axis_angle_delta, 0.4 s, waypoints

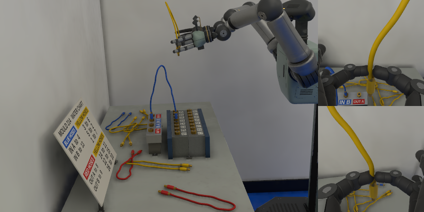R 658 -165 457, 98 0 -19, 0 -100 1, 0, tips 0 -5 130, 23 77 145, 0 13 129, -23 78 145. L 656 61 458, 98 0 -19, 0 -100 0, 2, tips 0 11 129, 23 -78 145, 0 -8 131, -23 -78 145. Base. Camera 541 1924 726, 11 -95 -30, -99 -10 -5

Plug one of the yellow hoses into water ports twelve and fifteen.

right position: 0.2 0.0 -0.1; rotation: 0.53 0.84 0.10 0.2; thumb: 0.0 1.0 -0.8; index: 0.0 0.0 0.0; middle: 0.0 -1.3 -0.6; ring: 0.0 -0.1 0.0
left position: 0.2 0.0 -0.1; rotation: -0.29 0.94 0.18 0.2; gripper: 0.0; thumb: 0.0 -0.9 -0.5; index: 0.0 0.1 0.0; middle: 0.0 1.4 -0.9; ring: 0.0 0.1 0.0
base: -6.2 1.0 4.8
